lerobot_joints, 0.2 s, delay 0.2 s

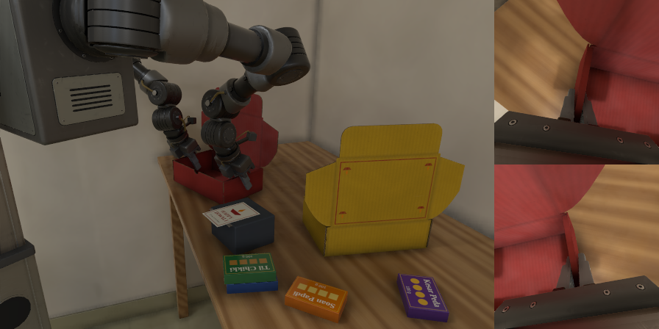R joints 82 8 -122 97 -60 -42 6, 541 -102 42, 50 -5 -86, -11 -99 -1, 9. L joints 81 19 -121 97 -46 -40 -25, 568 141 41, 49 -4 -87, -11 -99 -2, 9. Torso joints 791. Base. Camera -267 -739 475, 74 58 -34, 62 -79 0
{"right_j1.pos": 81.6, "right_j2.pos": 8.0, "right_j3.pos": -122.3, "right_j4.pos": 97.2, "right_j5.pos": -59.9, "right_j6.pos": -42.5, "right_j7.pos": 5.7, "right_grip.pos": 8, "left_j1.pos": 81.5, "left_j2.pos": 18.7, "left_j3.pos": -120.9, "left_j4.pos": 97.2, "left_j5.pos": -46.4, "left_j6.pos": -39.7, "left_j7.pos": -24.6, "left_grip.pos": 8, "t1.pos": 791.5, "forward.pos": 0.0, "left.pos": 0.0, "turn_left.pos": 0.0}

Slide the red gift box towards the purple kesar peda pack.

{"right_j1.pos": 82.7, "right_j2.pos": 20.4, "right_j3.pos": -124.8, "right_j4.pos": 102.9, "right_j5.pos": -54.1, "right_j6.pos": -44.7, "right_j7.pos": -1.3, "right_grip.pos": 0, "left_j1.pos": 79.5, "left_j2.pos": 6.8, "left_j3.pos": -116.9, "left_j4.pos": 87.2, "left_j5.pos": -50.0, "left_j6.pos": -36.8, "left_j7.pos": -23.8, "left_grip.pos": 0, "t1.pos": 791.5, "forward.pos": 0.0, "left.pos": 0.0, "turn_left.pos": 0.0}
